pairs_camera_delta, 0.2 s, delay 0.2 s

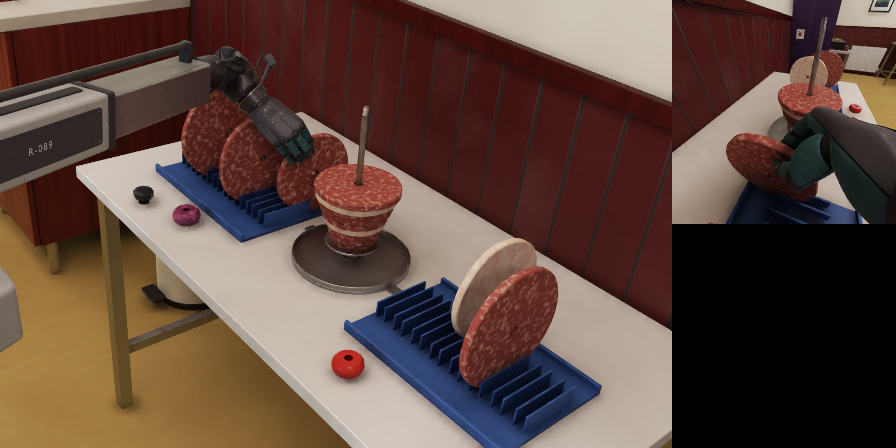R -64 -159 1647, 39 55 74, 62 44 -65, 8, tips 15 38 121, 20 61 122, 5 61 122, -13 60 119, -28 60 108. Base. Camera 886, 7 -85 -52

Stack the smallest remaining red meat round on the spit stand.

position x=-12 y=-33 z=-38 rotation rx=+0.9 ry=+0.3 rz=+0.3 grip=-8 thumb thumb_x=+5 thumb_y=+30 thumb_z=-17 index index_x=+0 index_y=-17 index_z=-6 middle middle_x=+0 middle_y=-11 middle_z=-5 ring ring_x=+1 ring_y=-5 ring_z=-2 little little_x=+0 little_y=+0 little_z=+0 | base forward=+0 left=+0 turn_left=+0.0
